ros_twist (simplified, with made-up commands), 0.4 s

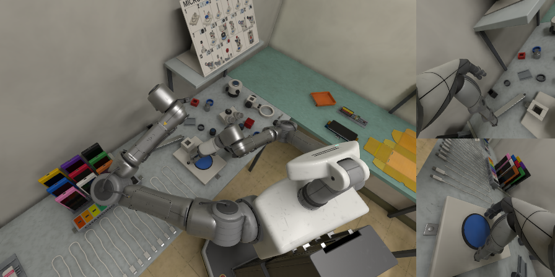R 453 151 56, 18 0 -98, 9 100 1, 96, tips 9 -5 134, 25 106 135, 7 108 135, -11 44 71. L 609 291 280, 0 0 -100, -100 0 0, 104, tips 9 10 133, 26 -112 135, 7 -113 135, -11 -43 71. Base. Camera -1 379 995, 49 -25 -83, -36 -93 7

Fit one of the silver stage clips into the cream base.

right_twist: {linear: {x: 0.055, y: -0.172, z: 0.015}, angular: {x: 0.00, y: 0.12, z: 0.12}}
right_gripper: {position: 0.065}
right_thumb: {thumb_x: 0.006, thumb_y: 0.033, thumb_z: 0.001}
right_index: {index_x: 0.000, index_y: -0.035, index_z: 0.000}
right_middle: {middle_x: 0.000, middle_y: -0.035, middle_z: 0.000}
right_ring: {ring_x: 0.000, ring_y: 0.000, ring_z: 0.000}
left_twist: {linear: {x: 0.000, y: 0.000, z: 0.000}, angular: {x: 0.00, y: 0.00, z: 0.00}}
left_gripper: {position: 0.104}
left_thumb: {thumb_x: 0.000, thumb_y: 0.000, thumb_z: 0.000}
left_index: {index_x: 0.000, index_y: 0.000, index_z: 0.000}
left_middle: {middle_x: 0.000, middle_y: 0.000, middle_z: 0.000}
left_ring: {ring_x: 0.000, ring_y: 0.000, ring_z: 0.000}
cmd_vel: {linear: {x: 0.000, y: 0.000}, angular: {z: 0.000}}
